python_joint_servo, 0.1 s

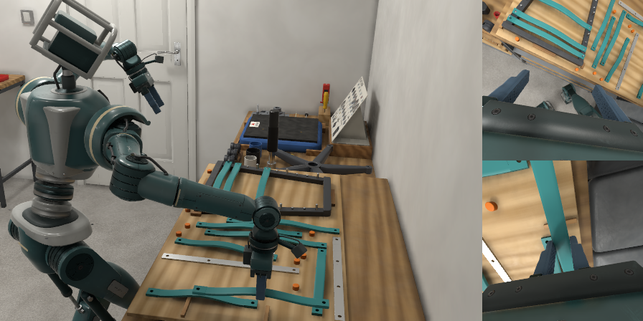R joints 80 124 -98 83 -82 75 12, 94 -706 894, 0 0 -100, -81 -59 0, 25. L joints 112 30 -76 124 -81 78 -122, 340 -9 1143, 31 -40 -86, -68 -73 10, 110. Torso joints 379. Base. Camera -674 -1347 1641, 67 63 -38, 69 -72 3
right.servo_j([1.396, 2.168, -1.709, 1.455, -1.437, 1.306, 0.202])
right.gripper.move(0.025)
left.servo_j([1.961, 0.527, -1.319, 2.164, -1.415, 1.366, -2.130])
left.gripper.move(0.110)
torso.move(0.379)
base.move(0.000, 0.000, 0.000)

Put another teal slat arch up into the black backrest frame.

right.servo_j([1.393, 2.167, -1.705, 1.460, -1.440, 1.307, 0.208])
right.gripper.move(0.000)
left.servo_j([1.958, 0.531, -1.320, 2.163, -1.416, 1.364, -2.136])
base.move(0.009, 0.008, -0.010)
